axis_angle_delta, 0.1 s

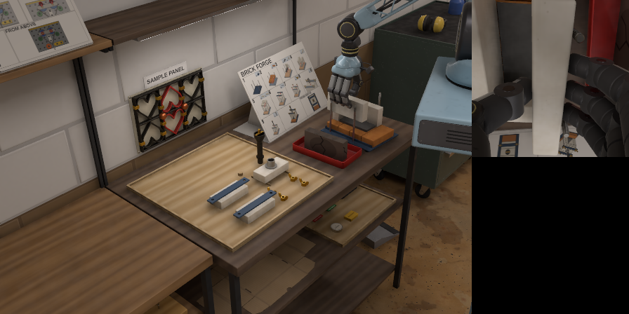R 510 -563 168, 0 1 -100, 41 91 1, 26, tips 0 -27 175, 30 22 178, 0 22 178, -30 22 178. Base. Camera 59 1307 1052, 38 -77 -51, -91 -42 -5

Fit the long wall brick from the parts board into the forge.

position: 0.0 0.0 -2.9; rotation: -0.84 -0.53 -0.06 0.2; gripper: 1.1; thumb: 0.0 2.4 -1.0; index: 0.0 -1.3 -0.5; middle: 0.0 -1.5 -0.5; ring: 0.0 -1.5 -0.5
